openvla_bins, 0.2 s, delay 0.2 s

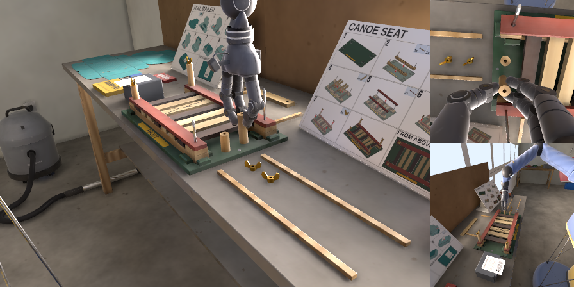R 68 -63 898, 7 90 43, -50 -34 80, 8, tips 0 -16 176, 15 16 178, -15 12 178. Base. Camera 1244, -8 -90 -43

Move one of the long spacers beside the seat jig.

128 128 128 128 128 128 0 128 128 128 128 127 127 128 129 128 128 128 128
